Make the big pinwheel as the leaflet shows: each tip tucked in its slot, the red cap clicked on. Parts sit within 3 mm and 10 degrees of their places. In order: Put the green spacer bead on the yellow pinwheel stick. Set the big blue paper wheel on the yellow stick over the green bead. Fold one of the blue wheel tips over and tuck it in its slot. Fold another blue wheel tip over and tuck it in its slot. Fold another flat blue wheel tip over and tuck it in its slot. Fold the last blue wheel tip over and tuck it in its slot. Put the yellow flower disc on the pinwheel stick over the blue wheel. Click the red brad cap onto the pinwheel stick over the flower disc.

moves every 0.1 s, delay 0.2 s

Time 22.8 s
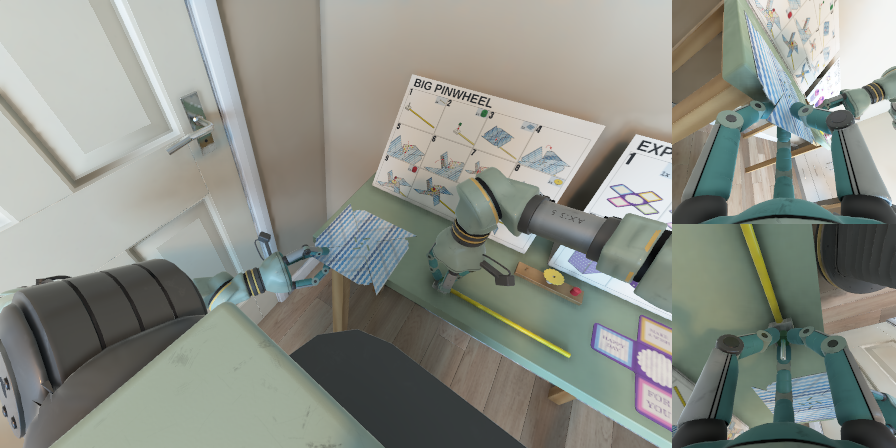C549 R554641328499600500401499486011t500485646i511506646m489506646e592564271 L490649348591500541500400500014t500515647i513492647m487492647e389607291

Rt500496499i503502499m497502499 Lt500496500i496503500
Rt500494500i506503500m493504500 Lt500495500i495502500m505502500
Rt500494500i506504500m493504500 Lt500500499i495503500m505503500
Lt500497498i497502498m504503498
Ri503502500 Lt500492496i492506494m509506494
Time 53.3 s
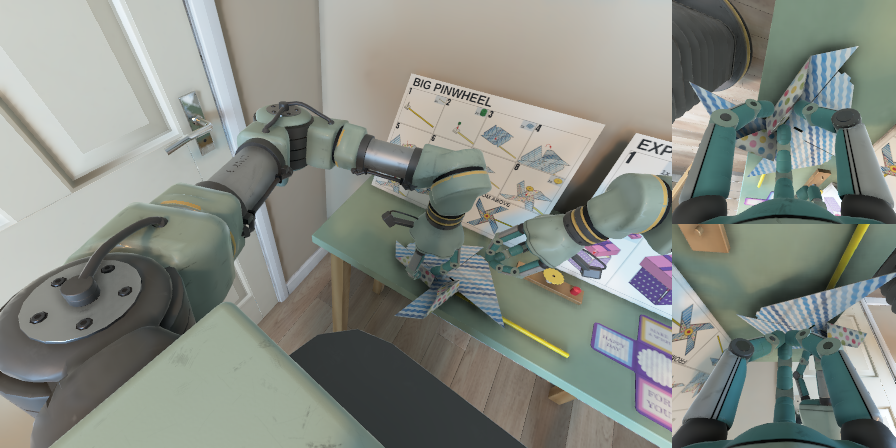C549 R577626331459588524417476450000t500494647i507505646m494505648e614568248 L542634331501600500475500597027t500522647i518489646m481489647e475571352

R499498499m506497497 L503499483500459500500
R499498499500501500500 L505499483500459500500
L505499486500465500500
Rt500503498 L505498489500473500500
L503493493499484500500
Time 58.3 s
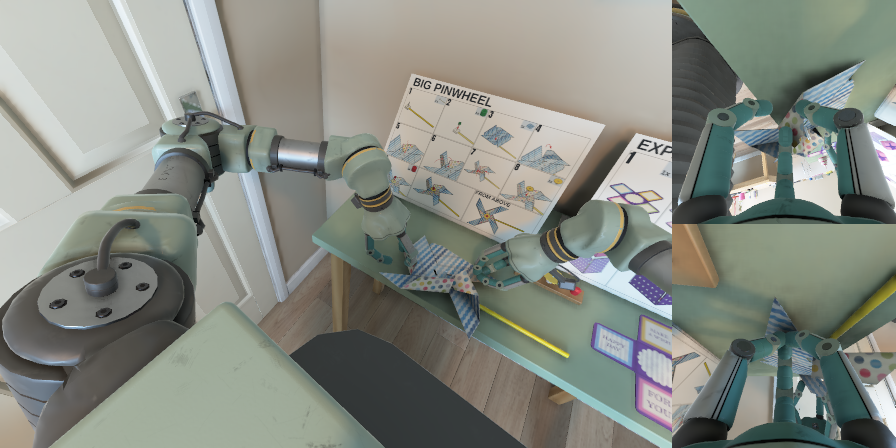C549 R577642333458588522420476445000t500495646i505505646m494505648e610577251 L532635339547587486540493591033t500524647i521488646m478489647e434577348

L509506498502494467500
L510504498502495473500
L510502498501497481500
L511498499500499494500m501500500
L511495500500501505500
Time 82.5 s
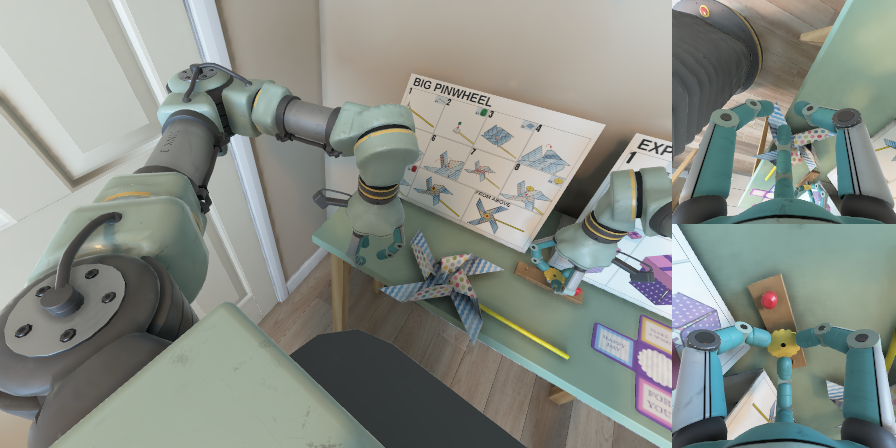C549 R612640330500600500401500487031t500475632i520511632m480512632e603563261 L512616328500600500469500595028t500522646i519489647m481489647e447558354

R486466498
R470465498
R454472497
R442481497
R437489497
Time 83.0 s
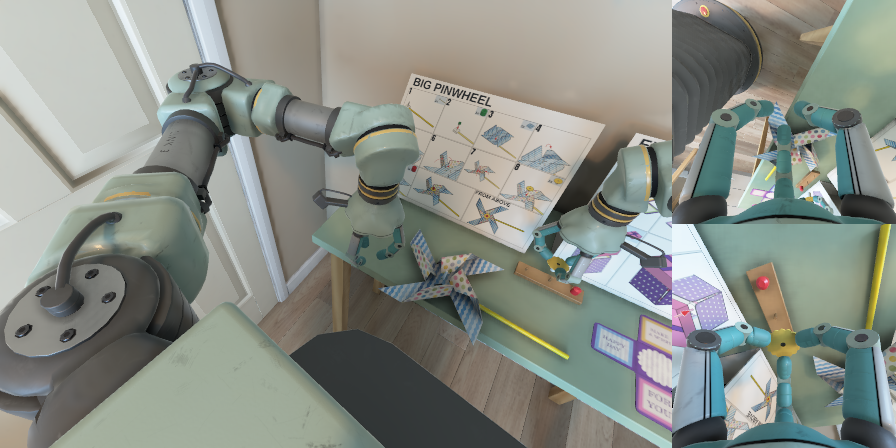C549 R606628330500600500401500487031t500475632i520511632m480511632e605556260 L512616328500600500469500595028t500522646i519489647m481489647e447558354

R435493497500500500500
R435494497
R435494497
R435494497
R435494497
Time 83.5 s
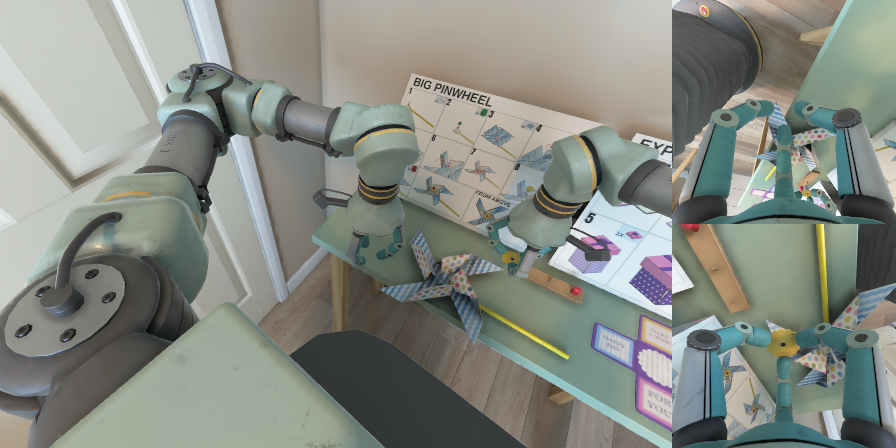C549 R577624329501600500401501487031t500475632i520511632m480511632e601551264 L512616328500600500469500595028t500522646i519489647m481489647e447558354

R442495497
R455496497
R471496498
R485497498
hold
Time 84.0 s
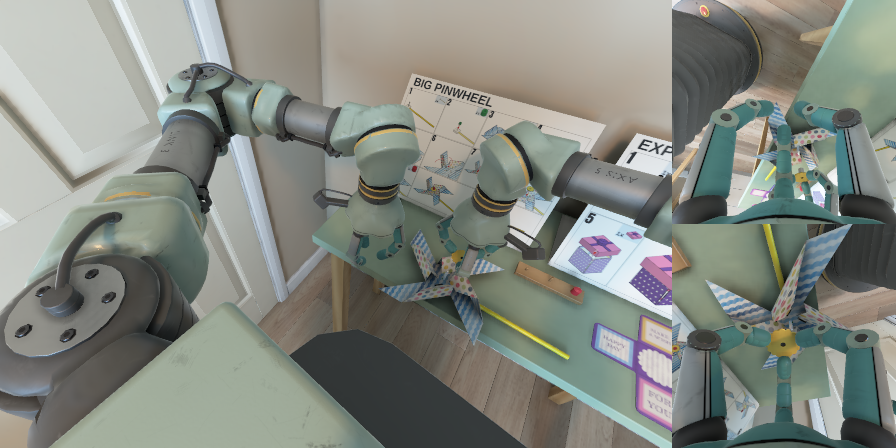C549 R555623329501600500401501487031t500475632i520511632m480511632e593551270 L513616328500600500469500595028t500522646i519489647m481489647e448558354

hold
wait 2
R500501499
R500503499
R500505498i498499500m503498498
R500506498
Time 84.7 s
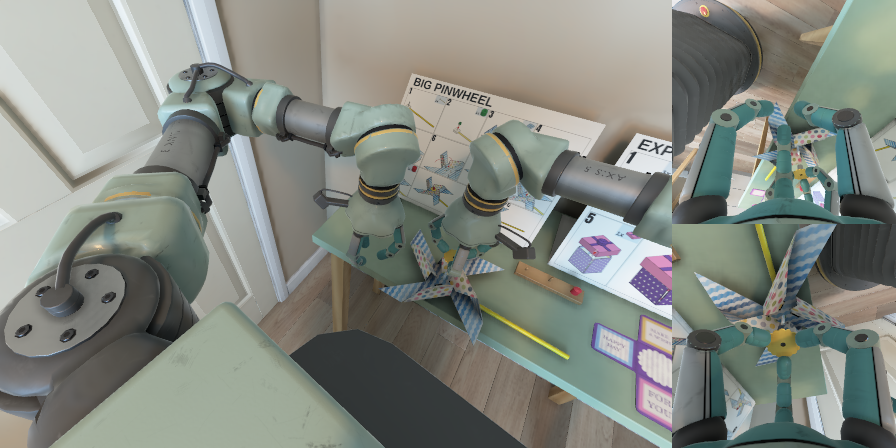C549 R554623329500600500401500487031t500475632i520511632m480511632e592551270 L513616328500600500469500595028t500522646i519489647m481489647e448558354

R500506498
R500505499
R500505499
R500505499
R500506498
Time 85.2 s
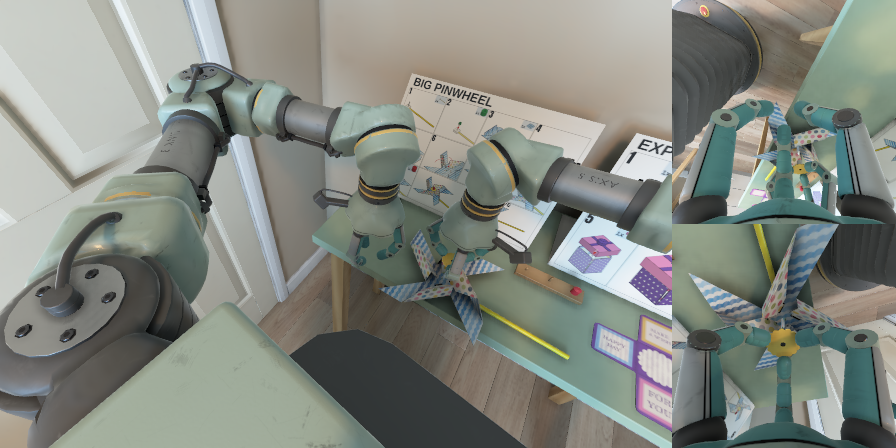C549 R554625329500600500401500487030t500475632i520511633m480511632e592552271 L513616328500600500469500595028t500522646i519489647m481489647e448558354

R500506498
R500506498
R500505499
R500505499
R500505499
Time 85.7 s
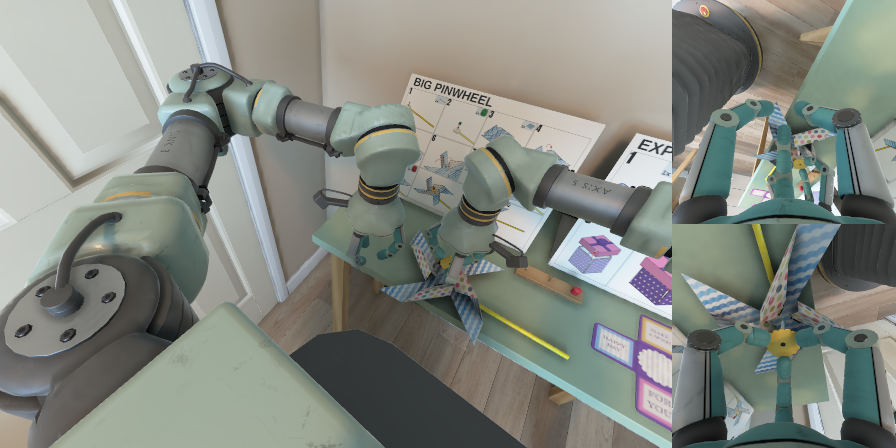C549 R554629329500600500401500487030t500475632i520511633m480511632e592555271 L513616328500600500469500595028t500522646i519489647m481489647e448558354

R500505498
R500505498
R500506498
R500506498
R500506498
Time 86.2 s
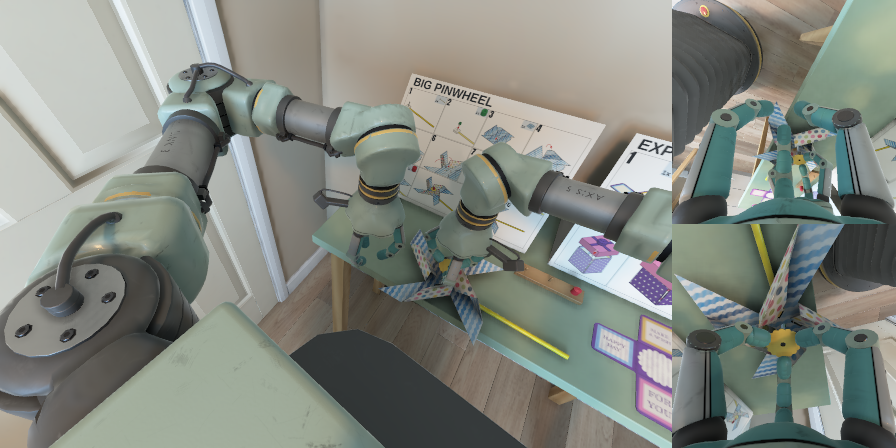C549 R554631329500600500401500487030t500475632i520511633m480511632e591556271 L513616328500600500469500595028t500522646i519489647m481489647e448558354

R500505499
hold
hold
R500499498
hold
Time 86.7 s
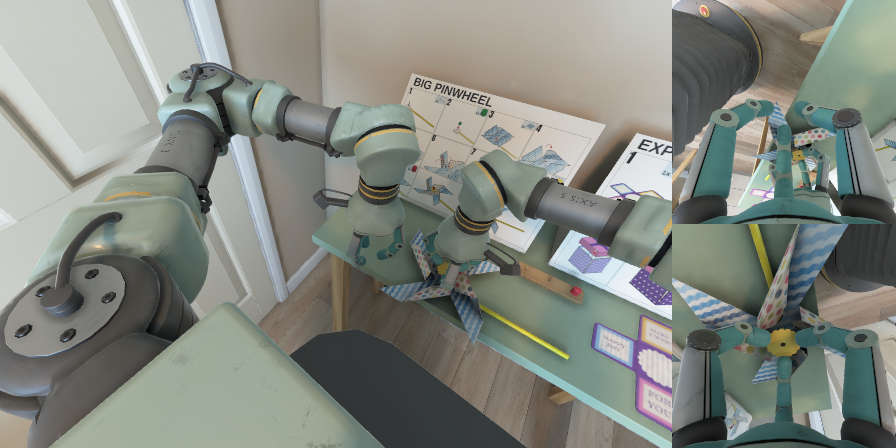C549 R554634329500600500401500487030t500475632i520511633m480511632e591558271 L513616328500600500469500595028t500522646i519489647m481489647e448558354

hold
hold
Rt500501500i499500500m502499499
Rt500501500i499500500m501500500
Rt500498500i501501500m499501500
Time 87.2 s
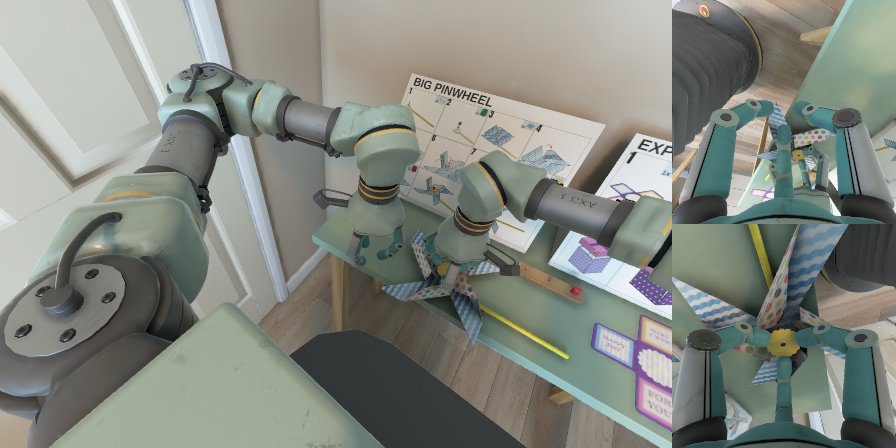C549 R554634329500600500401500487030t500475632i520511633m480511632e591558271 L513616328500600500469500595028t500522646i519489647m481489647e448558354

Rt500497500i503502500m497502500
Rt500496500i504502500m496502500
Ri504502500
Rt500499500
hold
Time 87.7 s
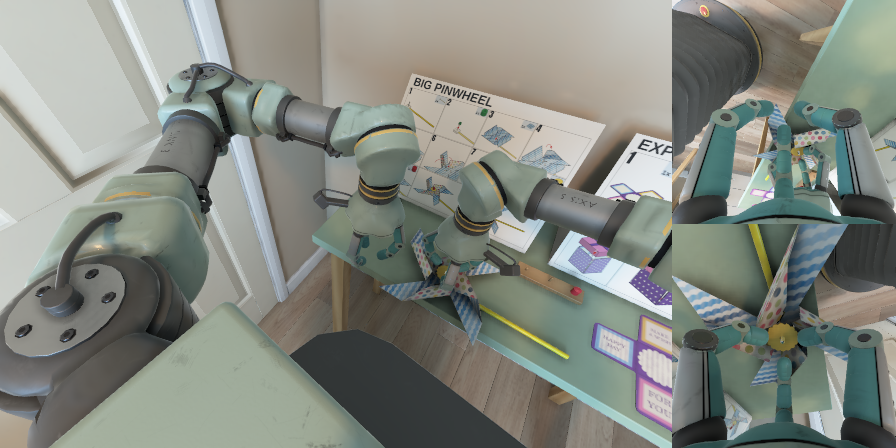C549 R554634329500600500401500487037t500472633i523513633m478513633e591558271 L513616328500600500469500595028t500522646i519489647m481489647e448558354

hold
hold
R500496499
R500491499
R503481498
R509470497
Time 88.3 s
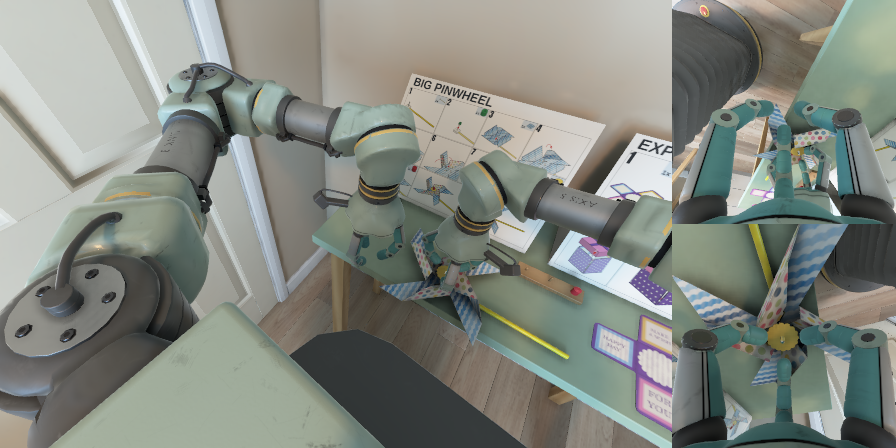C549 R554633329500600500401500487040t500472633i524514633m476514633e591558271 L513616328500600500469500595028t500522646i519489647m481489647e448558354

R524469496
R543478495
R560490493
R569498492
R572502492
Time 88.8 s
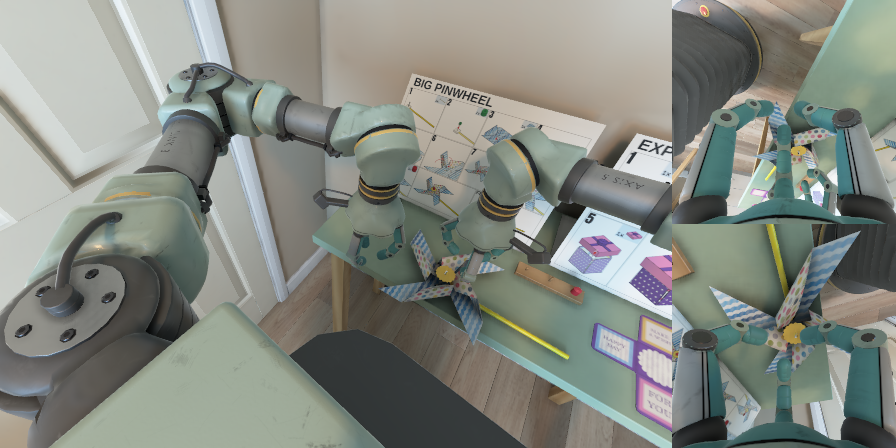C549 R563624328500600500401500487040t500472633i524514633m476514633e596552268 L513616328500600500469500595028t500522646i519489647m481489647e448558354

R571504491
R571504491
R571503491
R572503492
R572503492
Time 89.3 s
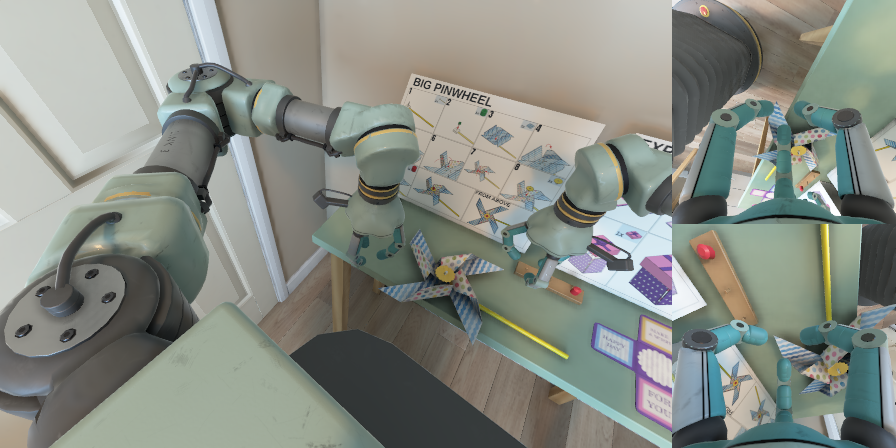C549 R596626325500600500401500487040t500472633i524514633m476514633e608552257 L512616328500600500469500595028t500522646i519489647m481489647e447558354

R565503492
R553502493
R537501494
R520500496
hold
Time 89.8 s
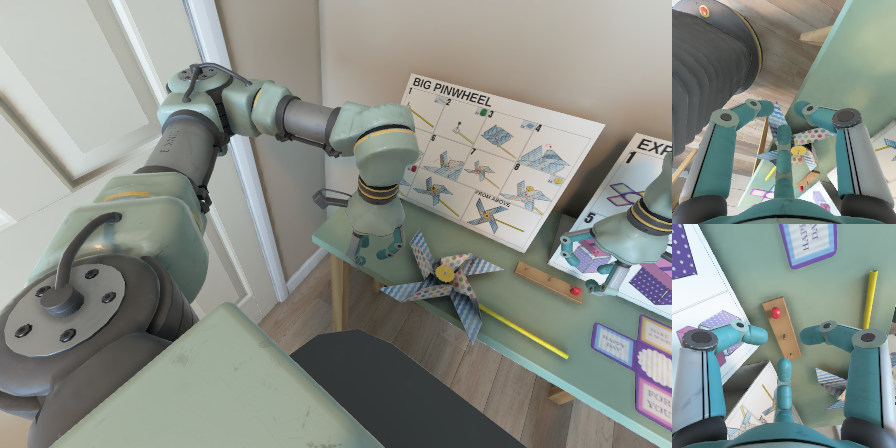C549 R620627323500600500401500487040t500472633i524514633m476514633e611554254 L512616328500600500469500595028t500522646i519489647m481489647e447558354

hold
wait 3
R499499499
hold
R499499499
hold
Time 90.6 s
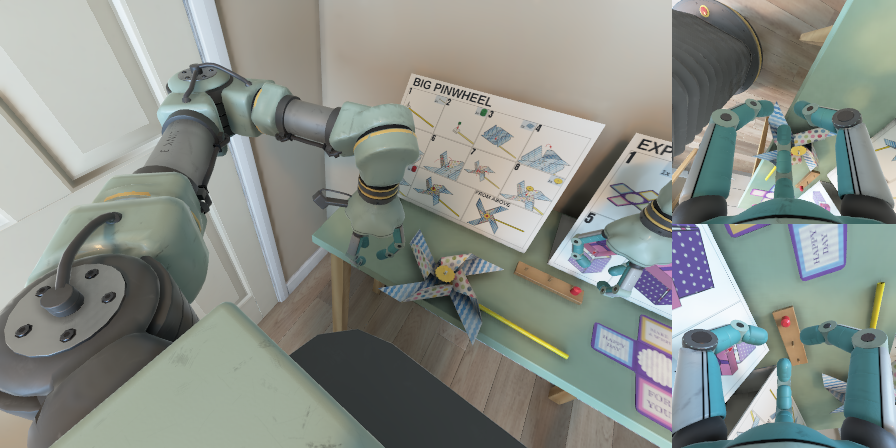C549 R623627323500600500401500487040t500472633i524514633m476514633e611555254 L512616328500600500469500595028t500522646i519489647m481489647e447558354

hold
Rt500498502i502502502m498501502
Rt500487510i511507510m488507510
Rt500470515i528517515m471517515
Rt500459512i538522512m461522512
Rt500461504i535520504m465520504
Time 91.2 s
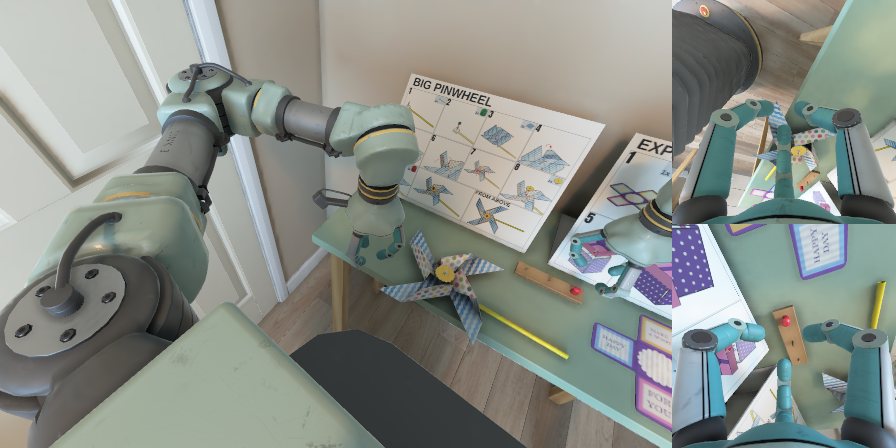C549 R623628323500600500401500487065t500459643i535520643m465520642e611555254 L512616328500600500469500595028t500522646i519489647m481489647e447558354

Ri522513499m478513499
Rt500487498
hold
hold
R499500498t500508501i495497500m505497500
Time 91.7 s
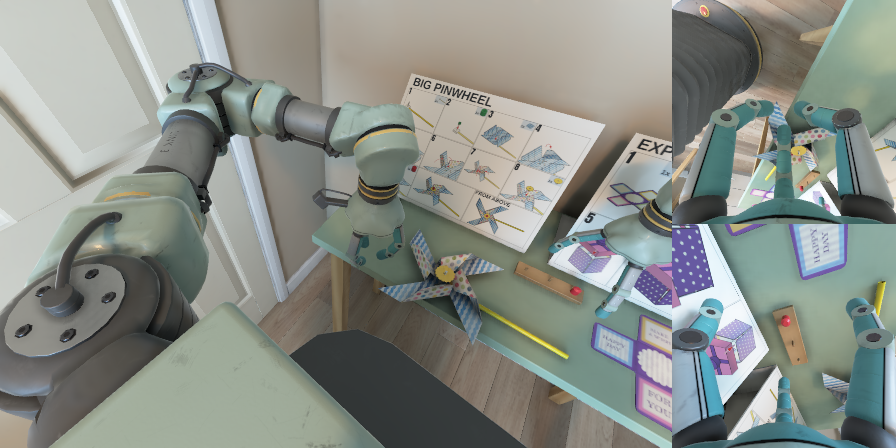C549 R623628323500600500401500487142t500419647i571541647m430541647e611555254 L512616328500600500469500595028t500522646i519489647m481489647e447558354

R499501498t500515500i490494500m510494500
R499502498t500512500m510494500
R499503499t500508499i492495499m509495499
R499503499t500504499i491495499m509494499
R498504498t500504500i491495500m510494500
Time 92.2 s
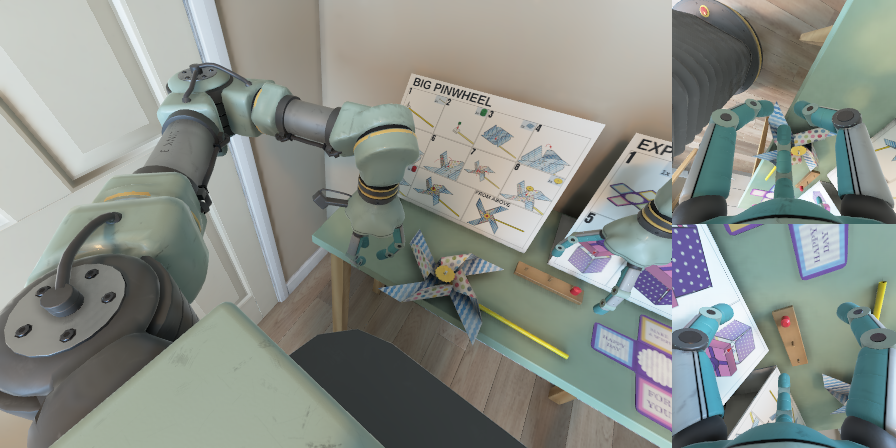C549 R623628323500600500401500487122t500432647i560535647m440535647e611555254 L512616328500600500469500595028t500522646i519489647m481489647e447558354

R498504498t500505500i490494500m511494500
R499504498t500507500i489494500m511494500
R499504498t500508500i490494500m511494500
R499504498t500508500i490494500m511494500
R498504498t500508500i490494500m511494500
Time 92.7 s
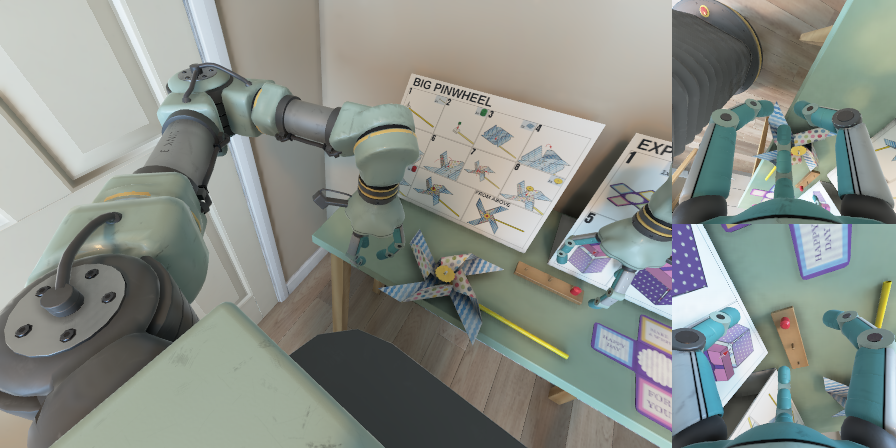C549 R623631323500600500401500487092t500441647i545526647m456526646e610557254 L512616328500600500469500595028t500522646i519489647m481489647e447558354

R498504498t500508500i490494500m510494500
R499504498t500508500i490494500m510494500
R499504499t500511500i490494500m510494500
R499503499t500512500i489494500m510494500
R499503499t500512500i489494500m509495500
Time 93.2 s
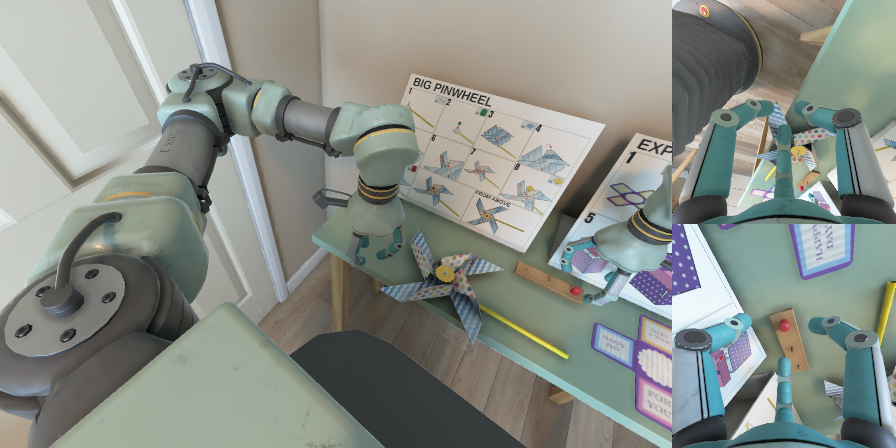C549 R622633323500600500401500487065t500452647i533519647m469518647e610558254 L512616328500600500469500595028t500522646i519489647m481489647e447558354

R499505498t500513500i495497500m504497500
R499507498t500513500i495497500m504498500
R499509498t500504499i498499499
R499510498t500503499i492495498m507496498
R499510498t500504500i499499500m501500500
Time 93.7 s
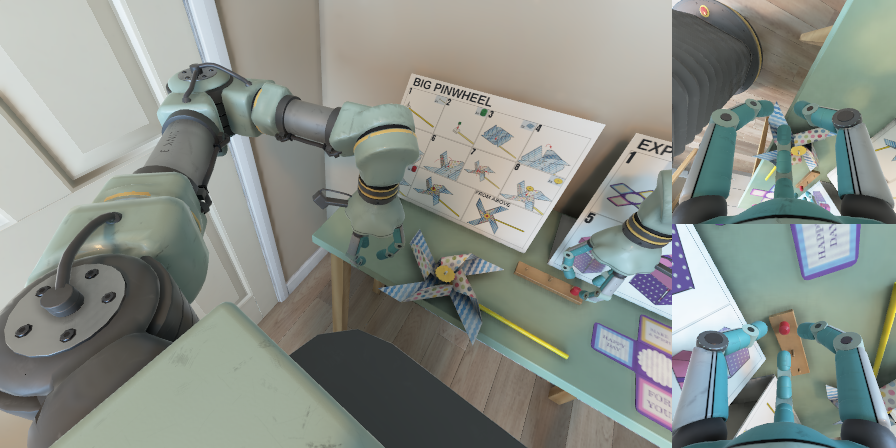C549 R622635323500600500401500487036t500471647i522513647m479512647e610559255 L512616328500600500469500595028t500522646i519489647m481489647e447558354

R500509498t500504499i498499499m502499499
R500507498500500500500t500506499i495497498m505497498
R500505498t500501500i501500500m499500500
R499503498t500503499i497498499m503498499
Rt500500501i504503502m495502502
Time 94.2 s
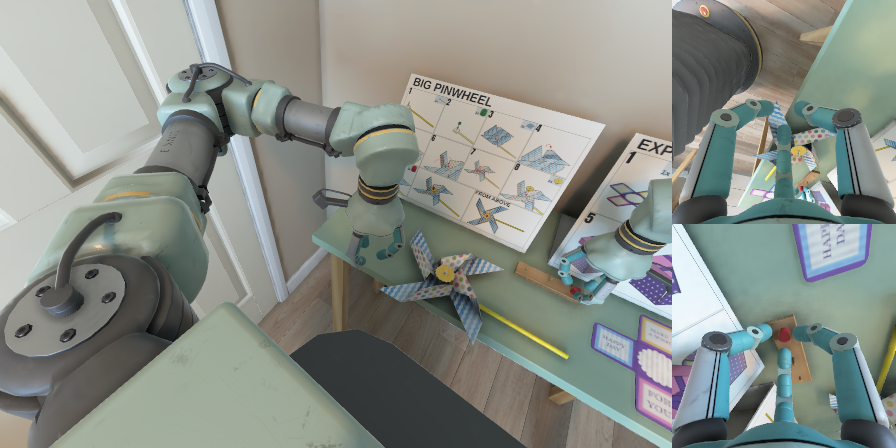C549 R622640323500600500401500487025t500476646i517509645m484510645e609562255 L512616328500600500469500595028t500522646i519489647m481489647e447558354

hold
hold
hold
R500499498i501500500
hold
Rt500505500i496497500m505498500
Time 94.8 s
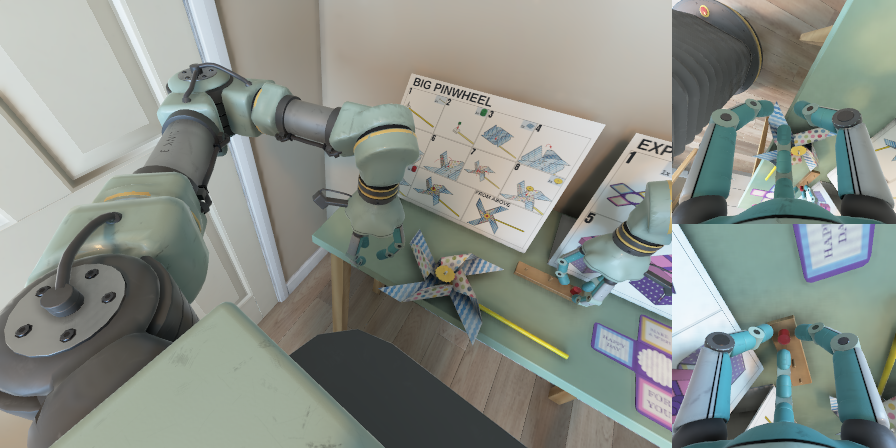C549 R622641323500600500401500487030t500477647i520512647m480511647e609563256 L512616328500600500469500595028t500522646i519489647m481489647e447558354

hold
Rt500505500m505498500
Rt500505500i495497500m505497500
Rt500505500i495497500m505497500
Rt500505500m505497500
Rt500505500i495497500m505497500
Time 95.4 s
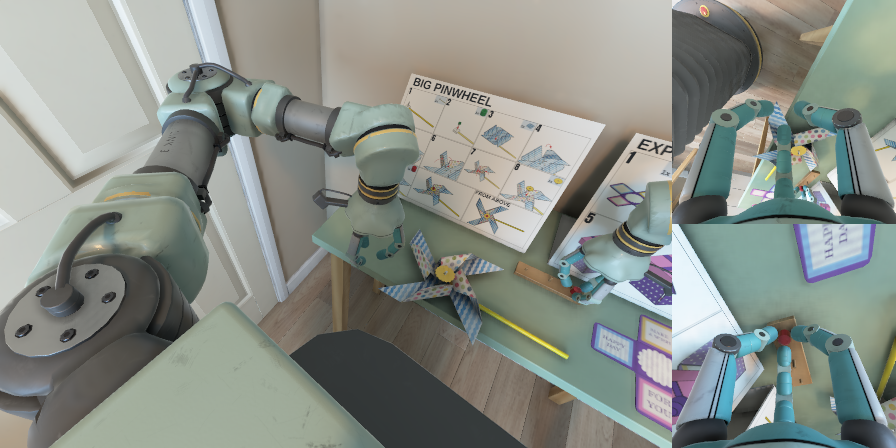C549 R622641323500600500401500487017t500484647i515508647m485509647e609563256 L512616328500600500469500595028t500522646i519489647m481489647e447558354

Rt500500499i499500500m505497500
Rt500506497i491495495m508495495
Rt500518489i477486483m522487483
Rt500524486i471483477m528484477
Ri472484479m527485479
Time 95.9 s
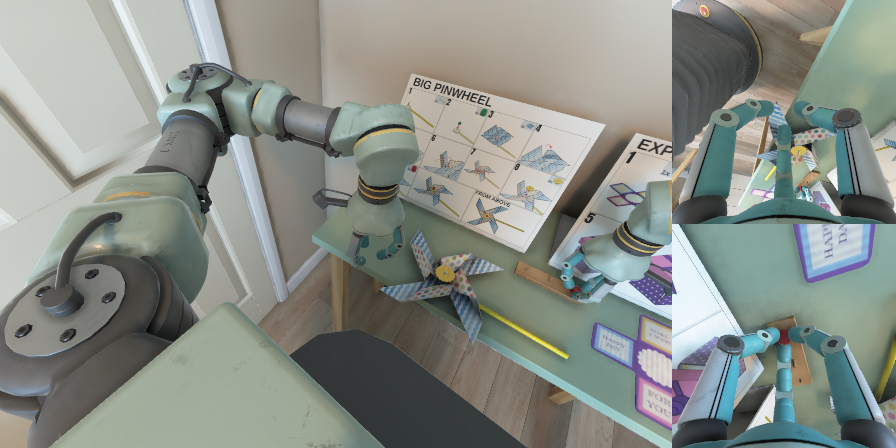C549 R622641323500600500401500487009t500487646i512506647m490505647e609563256 L512616328500600500469500595028t500522646i519489647m481489647e447558354

R499497498m526486480
R499495498i472484479
R499492498
R500489498
R498481498
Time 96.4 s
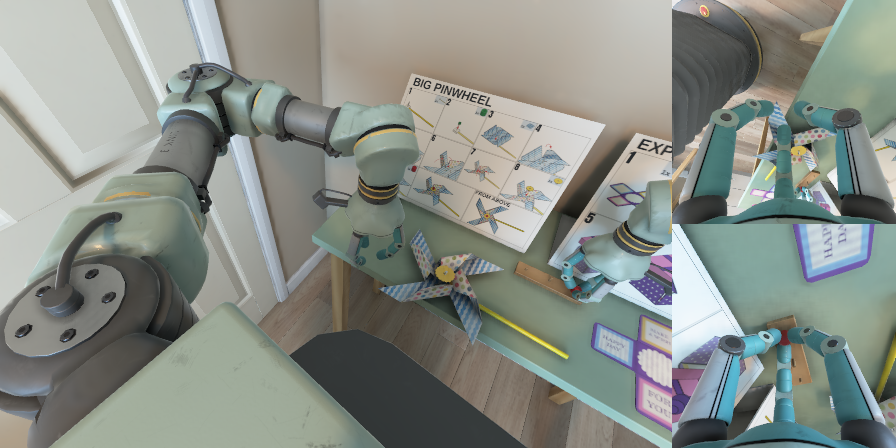C549 R622640323500600500401500487008t500488646i512506646m491505646e609563256 L512616328500600500469500595028t500522646i519489647m481489647e447558354

R495470498
R482464499
R462466501
R443474503
R432484504
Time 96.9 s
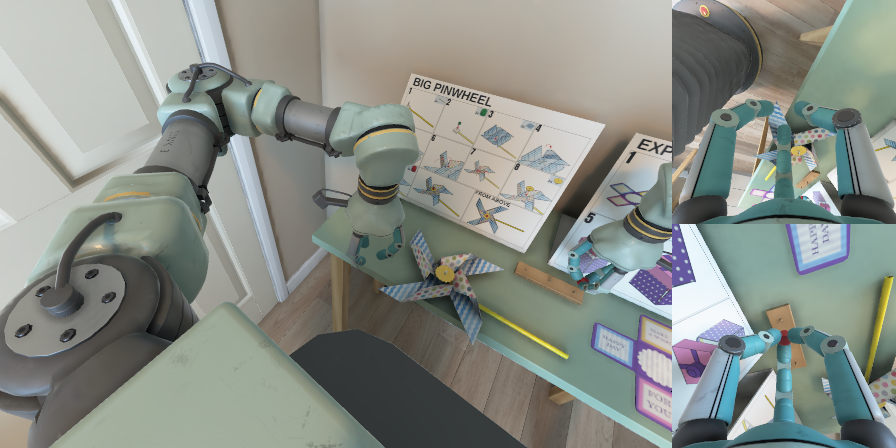C549 R619630324500600500401500487008t500488646i512506646m491505646e610557255 L512616328500600500469500595028t500522646i519489647m481489647e447558354

R427491505
R425494505
R425495505
R425495505
R426495505
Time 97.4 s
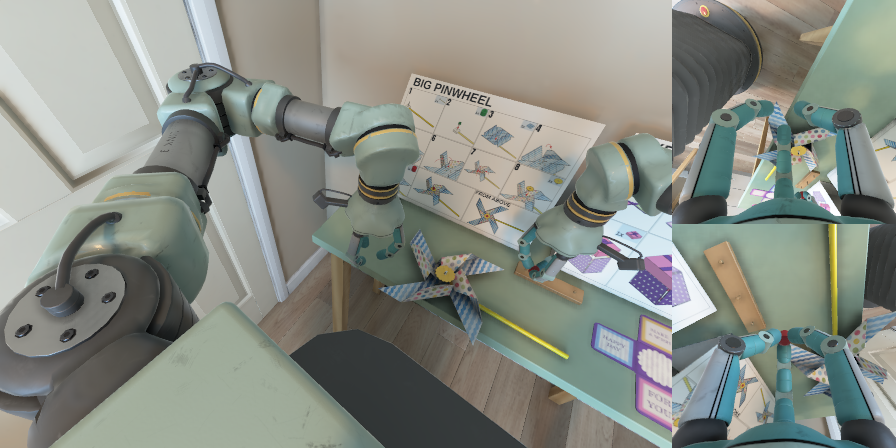C549 R590625326501600500401501487008t500488646i512507646m491505646e607551258 L512616328500600500469500595028t500522646i519489647m481489647e447558354

R426495505500500501500
R434495504
R448496502e474506520
R467497500
R483498499
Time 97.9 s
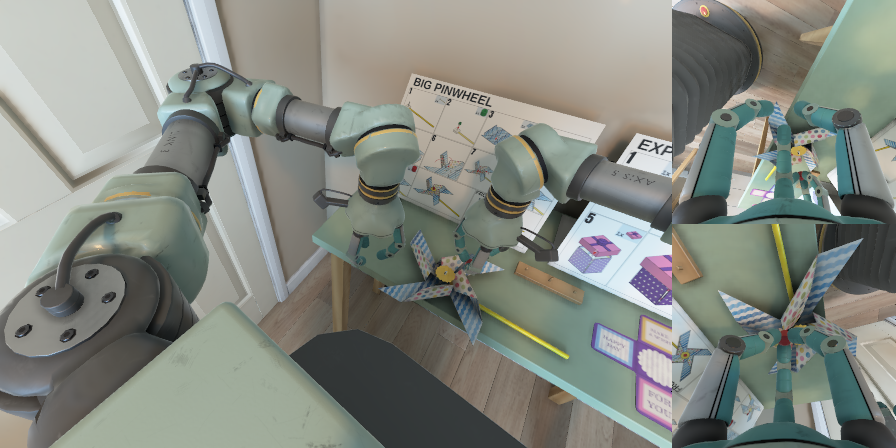C549 R558623328500600500401500487008t500488646i512507646m491505646e594551269 L513616328500600500469500595028t500522646i519489647m481489647e448558354

hold
hold
hold
hold
R500500499
R500502499i472483478
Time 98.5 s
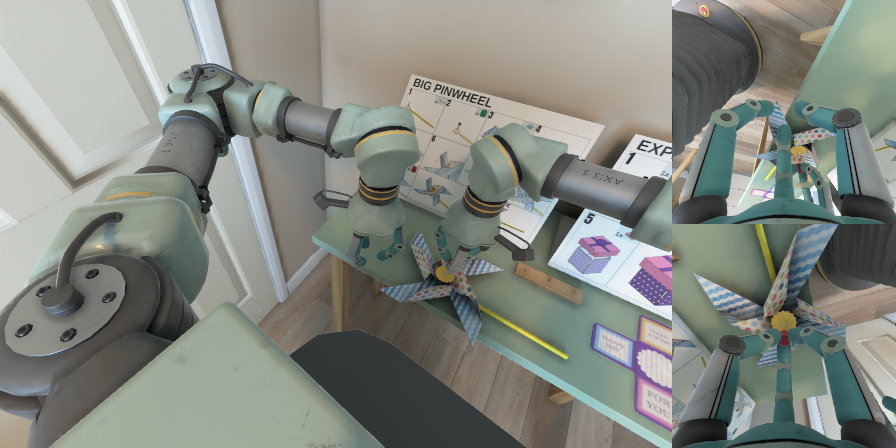C549 R554623329500600500401500487008t500488646i512507646m491505646e592552270 L513617328500600500469500595028t500522646i519489647m481489647e448558354

R500504499
R500505499
R500506499
R500506499
R499506499
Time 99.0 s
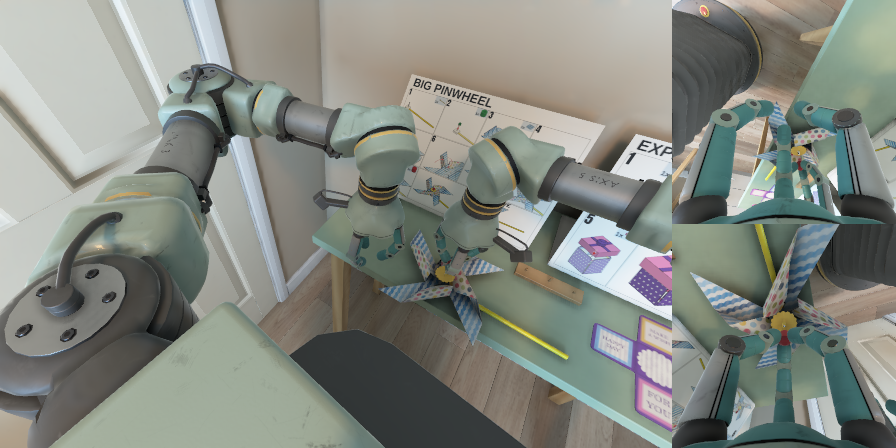C549 R554625329500600500401500487008t500488646i512506646m491505646e592553271 L513617328500600500469500595028t500522646i519489647m481489647e448558354

R500505499
R500505499
R500505498
R500505498
R500505498
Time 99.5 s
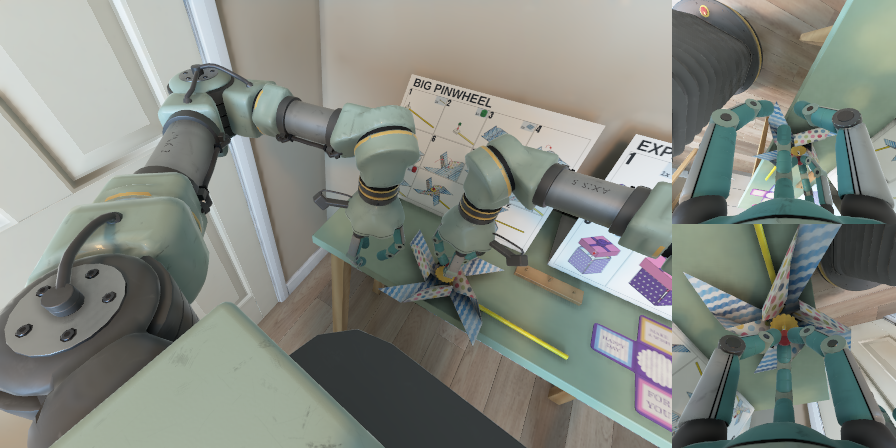C549 R554628329500600500401500487008t500488646i512506646m491505646e591555271 L513617328500600500469500595028t500522646i519489647m481489647e448558354

R500505498
R500506498
R500506499
R500506499
R500504499
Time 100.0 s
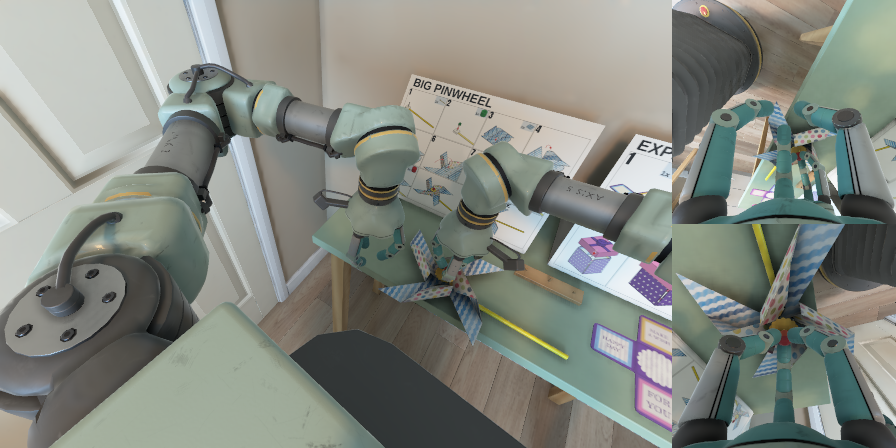C549 R554631329500600500401500487008t500488646i512506646m491505646e591557271 L513617328500600500469500595028t500522646i519489647m481489647e448558354

hold
R500499498t501524485i469481474m529484476
Rt501525483i468480472m530483474
Rt501525483
Rt501525484
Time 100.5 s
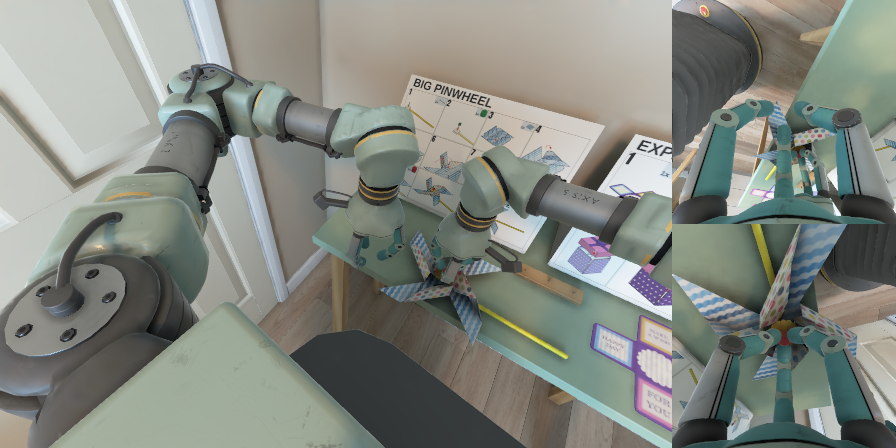C549 R554632329500600500401500487008t500488646i512506646m491505646e591558271 L513617328500600500469500595028t500522646i519489647m481489647e448558354

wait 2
Rt501523486i470481475m528484478
R500500499t501521488i472483478m525486481
R500502499t501521488
R500504498t501521488
R500505498t501524485i469481473m528484476
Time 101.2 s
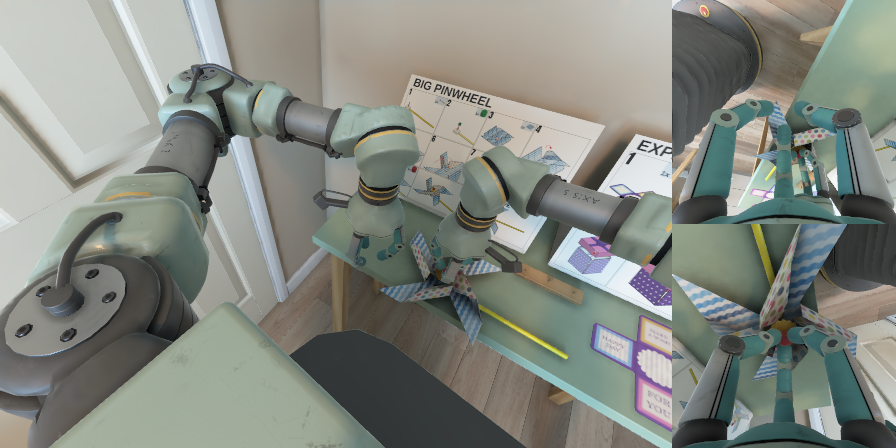C549 R554632329500600500401500487008t500488646i512506646m491506646e591558271 L513617328500600500469500595028t500522646i519489647m481489647e448558354

R500507498t501526482i466479469m531482472
R500508498t501529480i464478465m534481468
R500509498t501529480m534481469
R500510498t501528480i464479466
R500511498t500529480i463480467m534480467
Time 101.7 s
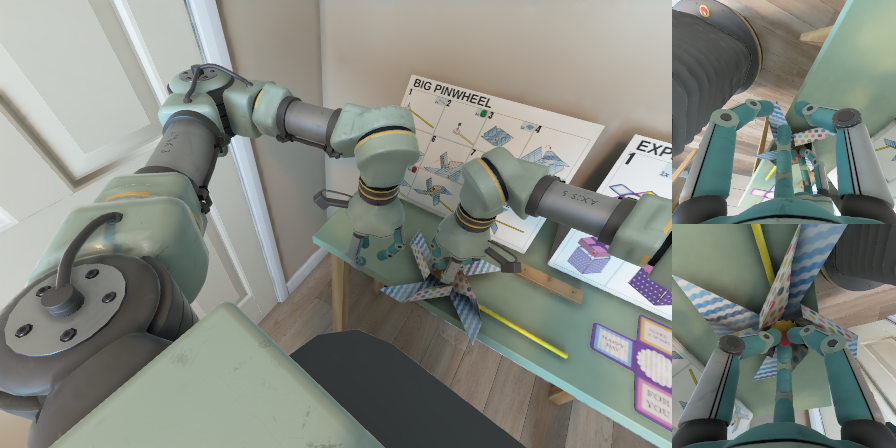C549 R554633330500600500401500487007t500488645i512506646m491505645e591558271 L513617329500600500469500595028t500522646i519489647m481489647e448558354

hold
R500499499500500500500
hold
hold
hold
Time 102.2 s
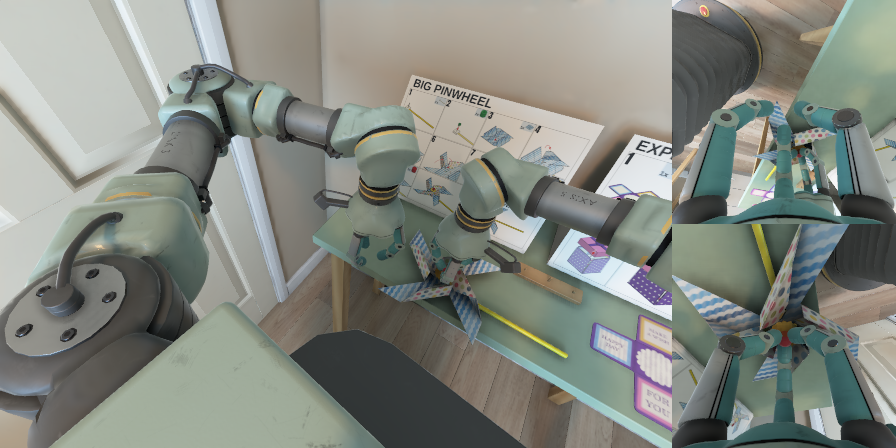C549 R554633330500600500401500487007t500489645i512506646m491506645e591559272 L513617329500600500469500595028t500522646i519489647m481489647e448558354

hold
hold
R500500497500500500500t500520488i474485481m524486481
Rt500505498i493496497m507496497
Rt500499500i501500500m499500500
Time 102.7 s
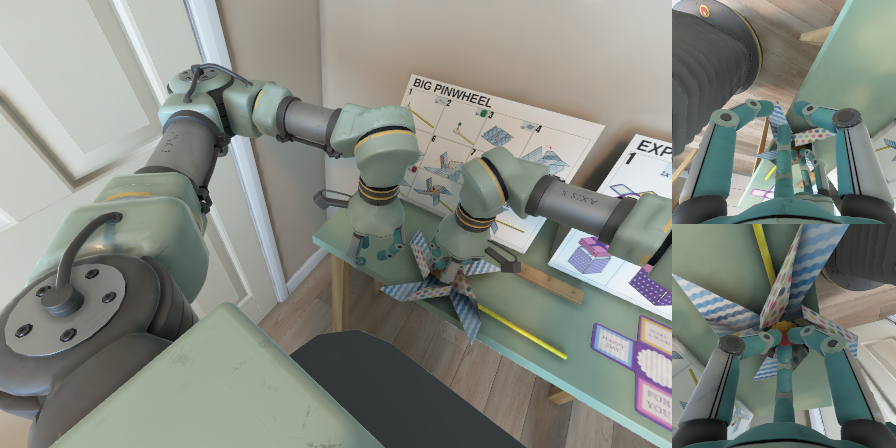C549 R554633329500600500401500487009t500488646i512507646m490506646e591558271 L513617328500600500469500595028t500522646i519489647m481489647e448558354

Rt500498500i502501500m499501500
Rt500497499i503502499m498501499
Rt500495500i504502500m495503500
Rt500494500i504503500m493504500
Rt500496501
R500497499m497502501
R500492499m499500501
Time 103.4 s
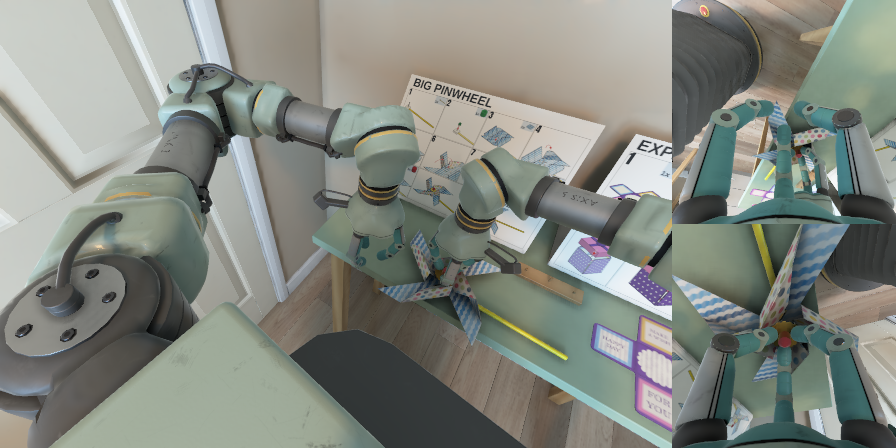C549 R554633329500600500401500487020t500482646i517509646m486509646e591558271 L513617328500600500469500595028t500522646i519489647m481489647e448558354

R500485498
R501474497
R504465493
R512460484t500499500
R519462477
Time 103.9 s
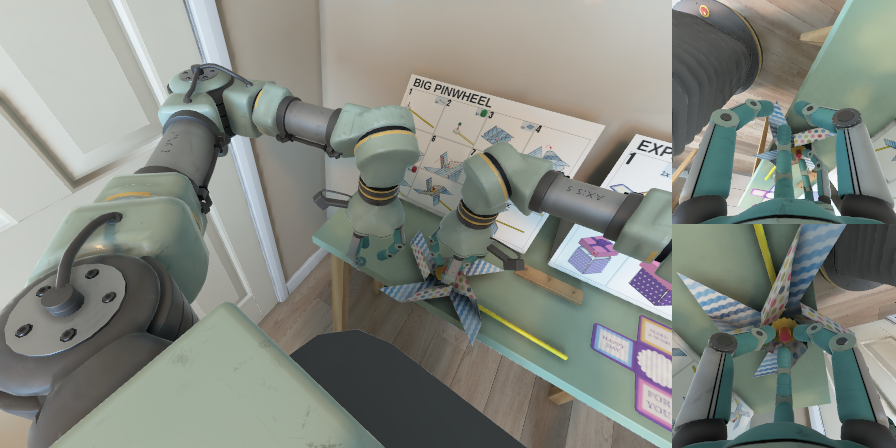C549 R554629329500600500401500487025t500480646i518511646m482510647e592556271 L513617328500600500469500595028t500522646i519489647m481489647e448558354

R520470475
R516479479
hold
hold
R501498498
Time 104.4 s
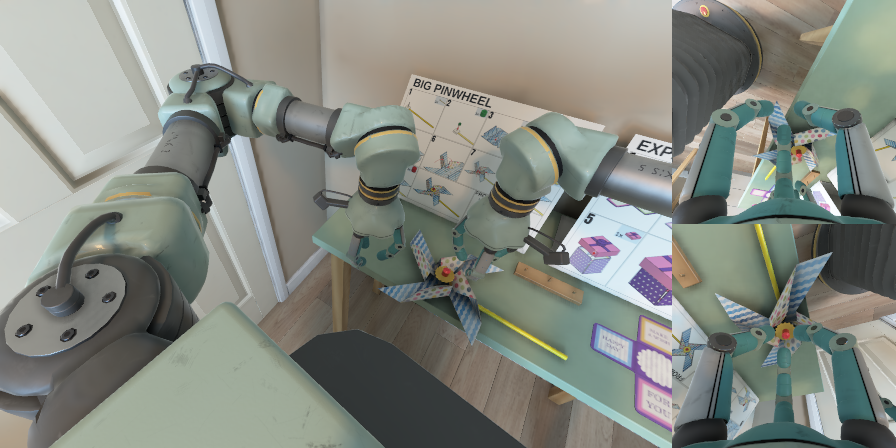C549 R560615321500600500401500487025t500479646i518511646m482510647e601545263 L513617328500600500469500595028t500522646i519489647m481489647e448558354

hold
hold
hold
hold
hold
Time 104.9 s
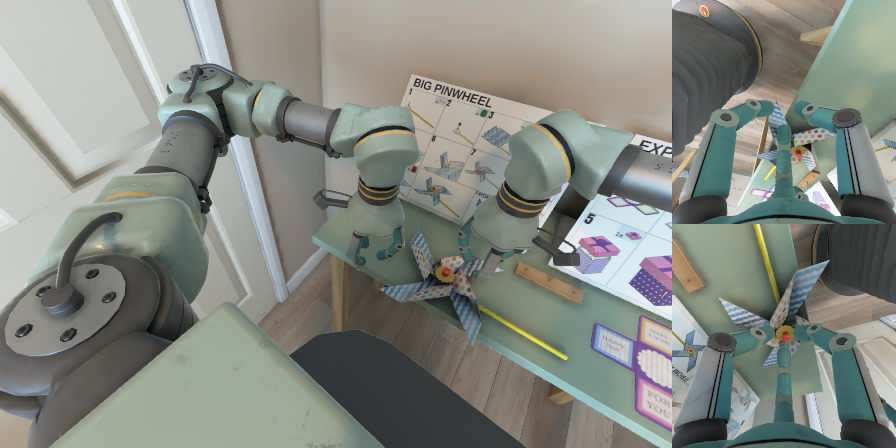C549 R561615321500600500401500487025t500479646i518511646m482510647e601545263 L513617328500600500469500595028t500522646i519489647m481489647e448558354

R500499498
hold
hold
hold
hold
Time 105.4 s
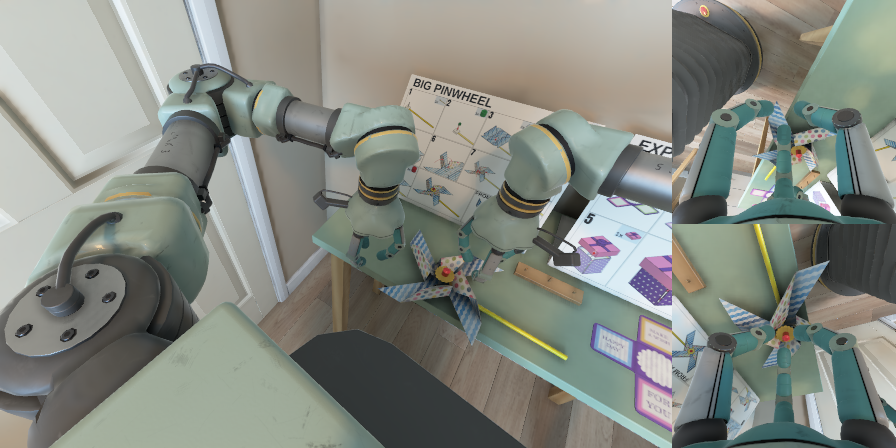C549 R561615321500600500401500487025t500479646i518511646m482510647e601545263 L513617328500600500469500595028t500522646i519489647m481489647e448558354

hold
hold
hold
hold
hold
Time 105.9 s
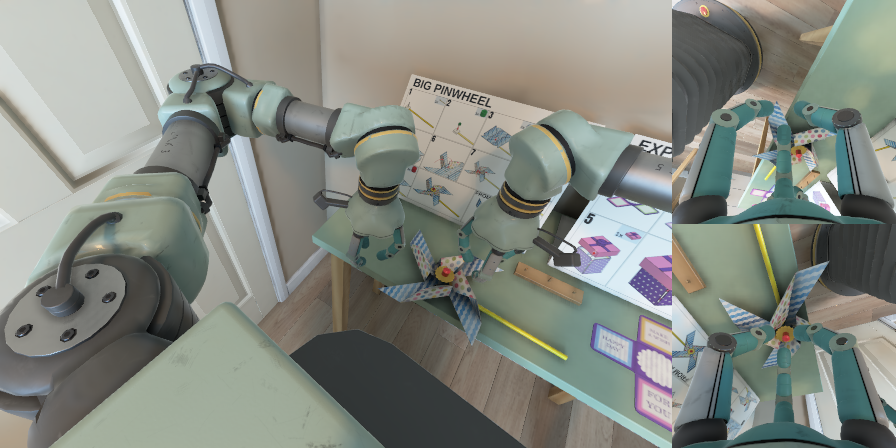C549 R561615321500600500401500487025t500479646i518511646m482510647e601545263 L513617328500600500469500595028t500522646i519489647m481489647e448558354

done
